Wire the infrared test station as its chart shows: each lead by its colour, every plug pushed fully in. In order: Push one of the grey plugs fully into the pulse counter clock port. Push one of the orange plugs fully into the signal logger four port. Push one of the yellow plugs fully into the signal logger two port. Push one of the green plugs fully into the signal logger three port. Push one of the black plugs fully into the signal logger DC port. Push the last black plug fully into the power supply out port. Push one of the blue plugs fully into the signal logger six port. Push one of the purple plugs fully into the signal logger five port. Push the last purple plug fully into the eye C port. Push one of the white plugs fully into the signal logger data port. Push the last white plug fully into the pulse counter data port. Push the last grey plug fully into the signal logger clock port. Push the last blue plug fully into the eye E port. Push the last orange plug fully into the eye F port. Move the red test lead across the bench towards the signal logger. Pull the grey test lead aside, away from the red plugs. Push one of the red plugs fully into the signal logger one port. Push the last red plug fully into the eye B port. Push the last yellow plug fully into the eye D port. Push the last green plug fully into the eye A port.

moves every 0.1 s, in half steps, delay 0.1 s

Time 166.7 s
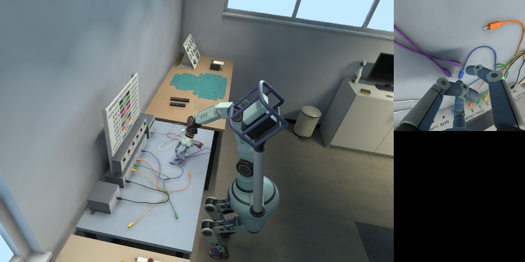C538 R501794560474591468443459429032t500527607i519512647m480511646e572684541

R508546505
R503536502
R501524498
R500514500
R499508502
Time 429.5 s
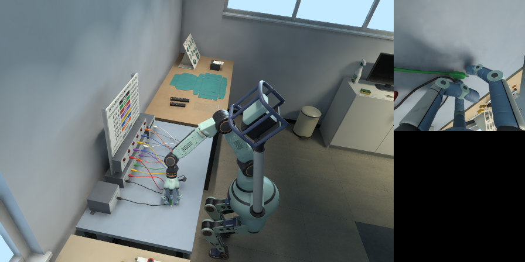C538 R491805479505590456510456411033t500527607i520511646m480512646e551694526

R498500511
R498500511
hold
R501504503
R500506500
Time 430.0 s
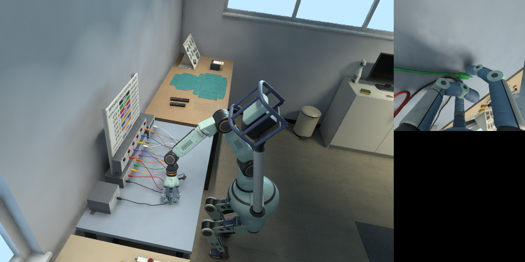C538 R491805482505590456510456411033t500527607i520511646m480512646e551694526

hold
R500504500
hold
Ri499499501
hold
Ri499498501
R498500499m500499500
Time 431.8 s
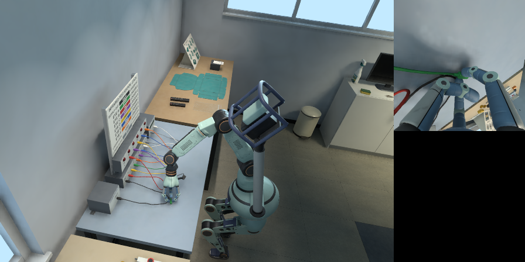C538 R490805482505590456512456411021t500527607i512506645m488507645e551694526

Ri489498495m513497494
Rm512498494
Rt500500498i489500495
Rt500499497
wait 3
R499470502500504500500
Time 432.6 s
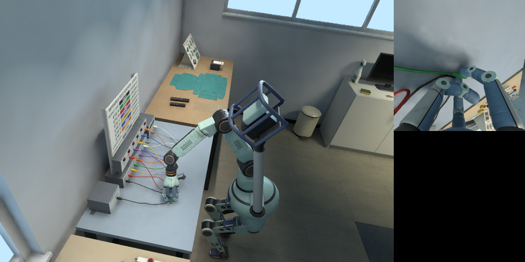C538 R490805482505590456512456411017t500526604i511503644m488503644e551694526

R496440502501510498500
R493426507503522495500
R491430511506532494500
R493456507504524498500
hold
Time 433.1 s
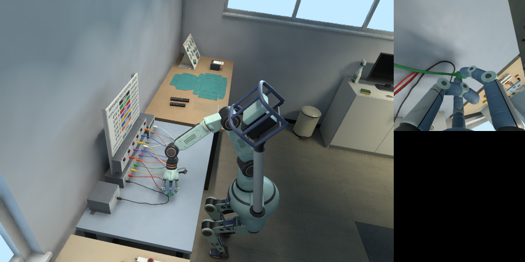C538 R489791483501591458496458409017t500526605i511503644m488503644e559689528

R498500499
R500500500
hold
R494488506501510498500
R483464515503530495500
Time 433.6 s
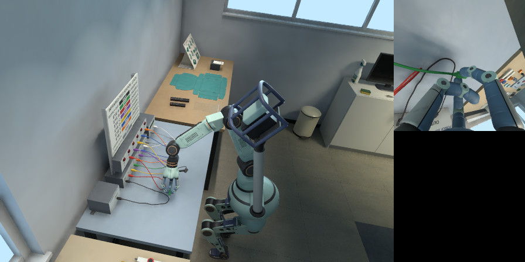C538 R488789483499591458493458409017t500526604i511503644m488503644e561688529

R472444525503550492500
R461438535502566494500
R455442537500572493500
R447450535497574493500
R439462528494576494500
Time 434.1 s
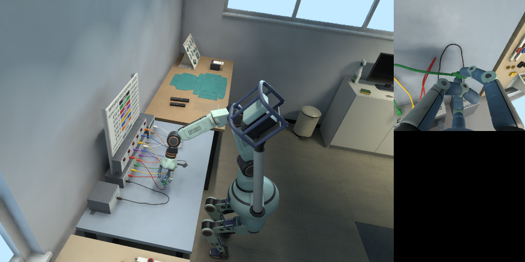C538 R480775491486592463449461424017t500526605i511503644m488503644e567685531

R434470524489576495500
R428476523485574497500
R422482521484576499500
R415486517481574500500
R411490517480568501500
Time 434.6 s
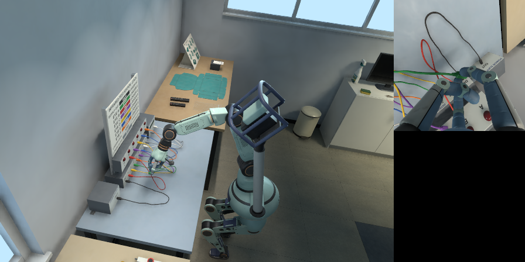C538 R460767498466589470411459481017t500526604i511503644m488503644e564687531

R408496517480560501500
R412504515483546504500
R425510514489530502500
R451512509494512501500
R473512504
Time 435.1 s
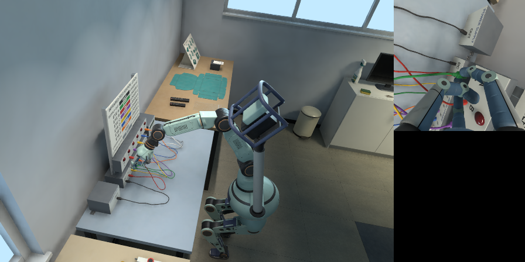C538 R438766503453585476413460530017t500526605i511503644m488503644e550694529

R487508501
R494502501501500503500
hold
R500500500
hold
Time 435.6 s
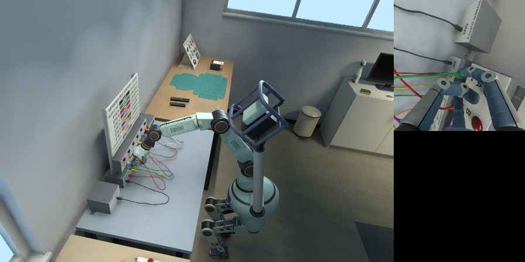C538 R432768504451584477415460533017t500526604i511503644m488503644e547697529

hold
hold
R499500509501502503500t500501502
R497500515t500501500
R496500514501502503500t500500499
R494500506
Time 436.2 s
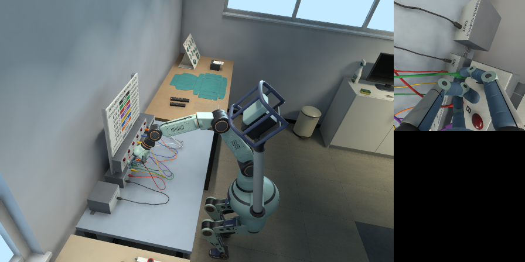C538 R432768506450583477416458534018t500527605i511503644m488503644e547696529

R492500502
R492500502497500501500t500500501
R491502503482500503500
R490504505466500504500
R490504508462500507500
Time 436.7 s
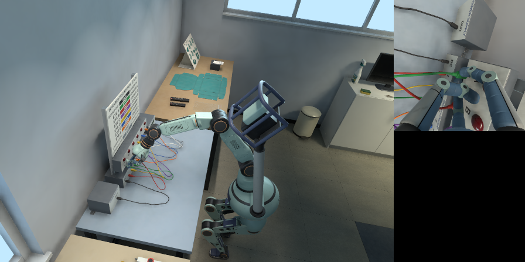C538 R430768506448580470416460537017t500526605i511502644m488503644e546697530

R491502506470500507500
R492498502500500500500
R492498495535500494500
R492498490552500493500
R491496492548500493500
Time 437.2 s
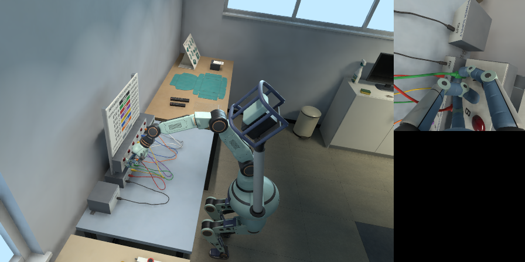C538 R429768507449581471416460537017t500526605i511500643m488501643e545698532

R493498500510500499500
R494504506471500505500
R495504511452502507500
R492502509457502508500
R492500502491500503500
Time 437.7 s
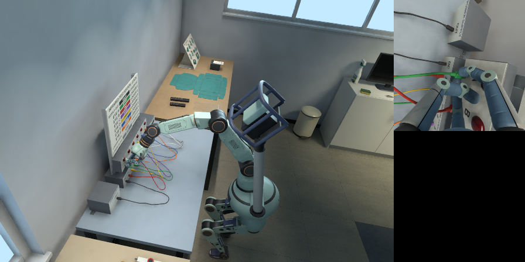C538 R428768507448578466416462539017t500526605i511500643m488501643e545698532

R492500497525500497500
R497500493534500496500
R502498494527500496500
R502498497516500498500
hold
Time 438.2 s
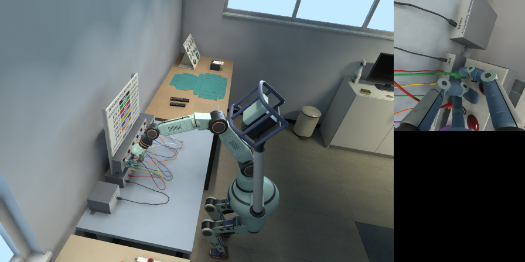C538 R428768507449583476416458534017t500526605i511500643m488501643e544699530

hold
hold
Ri507504499m493504499
Rt500500501
Rt500500502i507504499m493504499
Ri508505499m492505499
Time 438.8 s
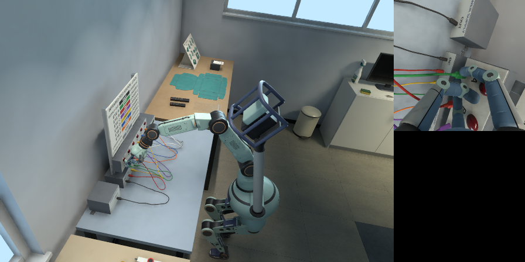C538 R428768507449583477416458534022t500526605i514503642m485503642e545698529

Ri503505502m497504502
Rt500500498i500504504m500504504
Ri495501503m505501503
Rt500500498i497501503m504501503
hold
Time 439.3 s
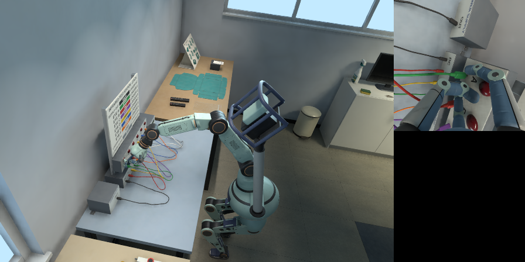C538 R428768507449583477416458534030t500526605i519509645m481509645e545698529

hold
Rt500500501
Ri499500500
R504500500t500500502
R523494501500498500500t500500502
R543486499500496500500
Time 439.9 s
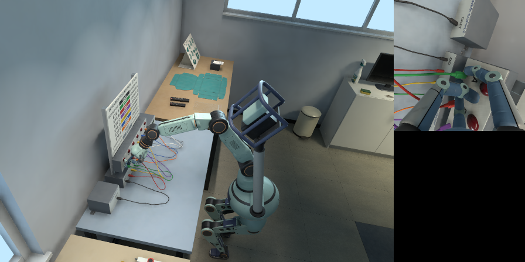C538 R429768507449583477416458534028t500526606i517510646m483509647e545698529

R533488500501496503500
R513496499
R500502500
hold
Ri492496501m508495500
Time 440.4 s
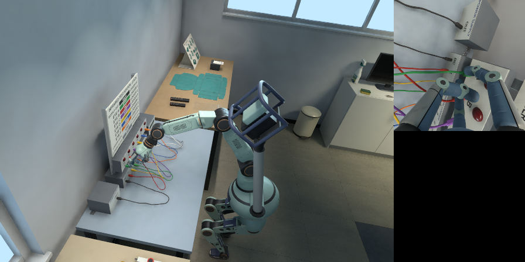C538 R434766506449582476416457532028t500526607i517509646m483509647e550694530

Rm508496500
Ri492495500m508496500
Ri495497499m506497499
Ri497498499
Rm502499500
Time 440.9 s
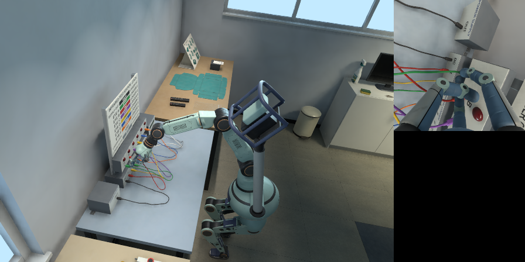C538 R435766507449582476416457532015t500527607i509505647m491505647e550694530

hold
Rt500500499
Rt500500498
Rt500500498
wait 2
R497504498t500500501
R495510497
R492508497t500500502
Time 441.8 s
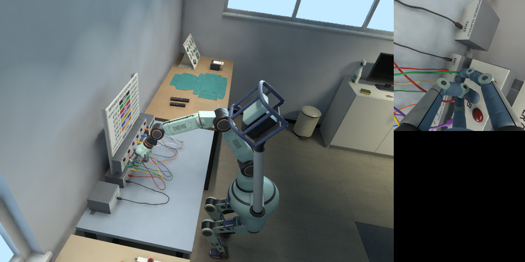C538 R434767506449582476416457532014t500527606i508504647m493504647e550694530

R490502501
R488498504t500500499
R483498504t500500497i499502500m502503499
R482498503500500500500i498506501m502506500
R483500504t500500499i497511502m503512501
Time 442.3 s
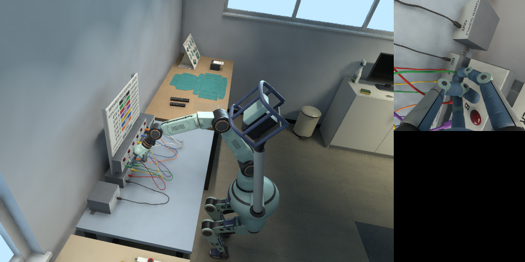C538 R432767506449583476415457531012t500527605i508499645m492498645e548696530

R483502504i498515503m502515502
Rt500500501i500516504m500516504
R487504501
Rt500500502i500507501m501506502
Rt500500502i500510501m502509502
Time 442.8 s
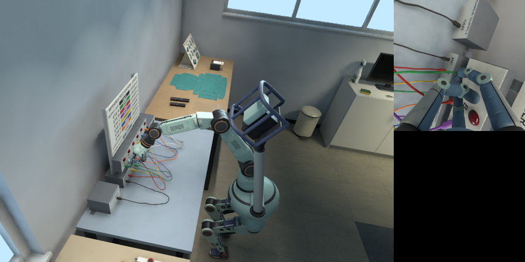C538 R431766507450583476415457531012t500527605i507500646m492501646e547697530

Ri499513502m503513503
R493504500t500500499i500516503m502515504
R506502499t500500497i501517503m500516504
R517498499t500500498i501517503m499518504
R506476516
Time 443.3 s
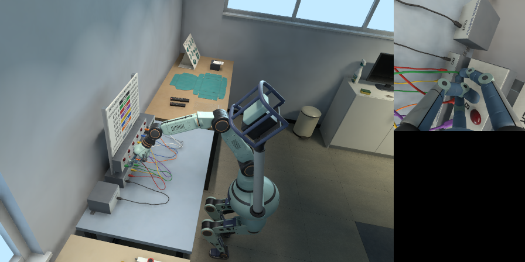C538 R433767507449583476415457531015t500527605i508507647m494506648e548696530

R493458533i497493498m499494497
R492470528t500500501i498487498m499488497
R499490509i498489498m500489497
Rt500500502
hold
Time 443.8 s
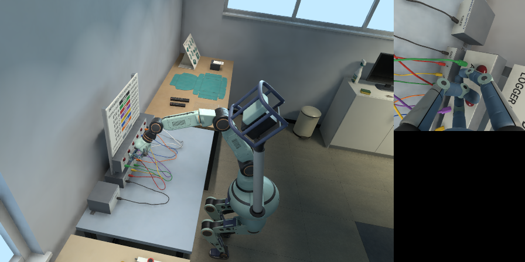C538 R433760511449583476416457532013t500527605i507503647m492504647e550695531

Rt500500502i507505500m493505500
Rt500500499
Rt500500498i507505500m493505500
Ri509505500m492505500
hold
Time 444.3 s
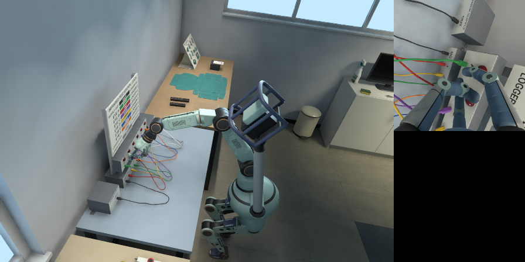C538 R433760511449583476416457532024t500527606i514508647m486508647e550694531

hold
Rt500500501
hold
Rt500500502
Rt500500502
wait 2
R523490501503498499500
R548478502507494500500
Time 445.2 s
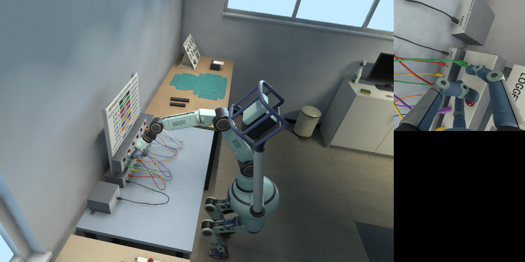C538 R433761511449583476416457532032t500527608i520511647m480511647e550694531

R570460514519484503500
R578452526532474506500
R577446540542468505500
R566446549546464503500
R555446555547462501500
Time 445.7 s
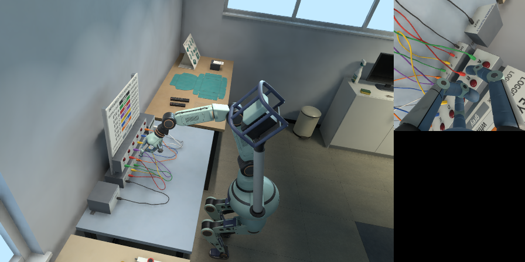C538 R451750517449585486414449506032t500527608i520511647m480511646e568685533

R551446557548462500500
R543452551544464498500
R533458545540468497500
R522472533530478498500
R515482521520486499500
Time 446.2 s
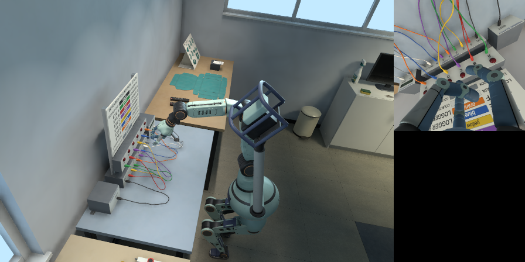C538 R464737531450587504421456457032t500527608i520511647m480511646e581681534

R506492509509492497500
R501498503504498498500
hold
hold
hold
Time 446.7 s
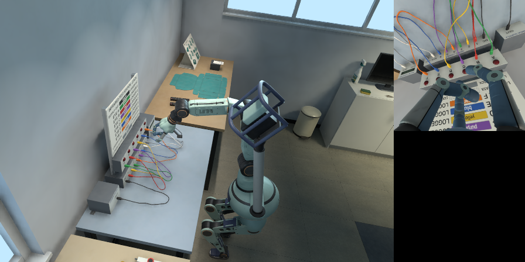C538 R466735534451587509424462448032t500527608i520511647m480511646e583680534

Rt500487518i499500500
Rt500452537i510506500m490506500
Rt500432536i518510500m482511500
Rt500429521i527515500m473515500
Rt500447506i533519500m467519500
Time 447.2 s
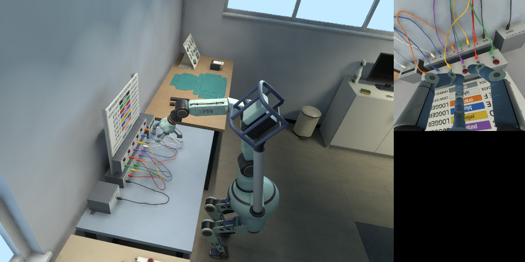C538 R466734534451587509424462448021t500502634i523513647m477513647e583680534

Rt500457501i536521500m464521500
Rt500470499
Rt500481499
Rt500493499i505503499m495503499
hold
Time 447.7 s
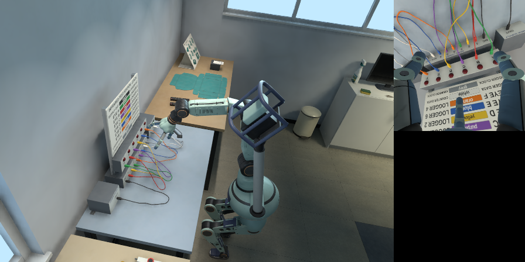C538 R466734534451587509424462448142t500420647i569540647m431540647e583680534

Rt500499500
hold
hold
Rt500501500
Rt500501500
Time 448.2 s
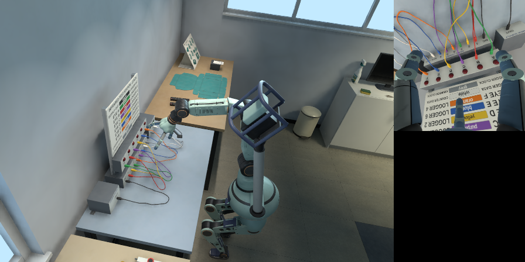C538 R466734534451587509424462448142t500417647i571541647m429541647e583680534

hold
hold
hold
hold
hold
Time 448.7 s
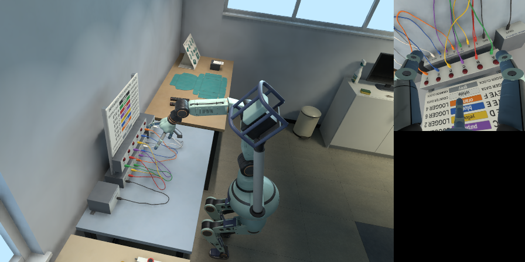C538 R466734534451587509424462448142t500418647i571541647m429541647e583680534

done
